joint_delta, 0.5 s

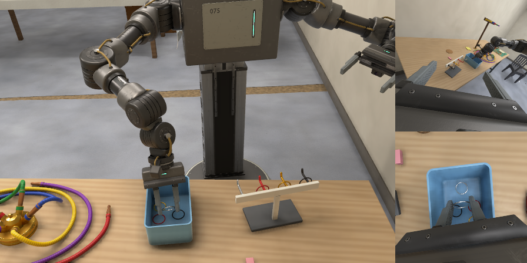R joints 84 33 -96 76 -59 -18 -57, 696 -273 63, 42 4 -90, 11 -99 0, 37. L joints 33 67 -11 118 -46 15 -94, 534 298 327, 54 -80 -24, -80 -58 12, 110. Torso joints 718. Camera 1360 -221 786, -81 5 -58, 9 99 -5

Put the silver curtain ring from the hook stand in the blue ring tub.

R473485490463525502478517 L499500501500501501500500
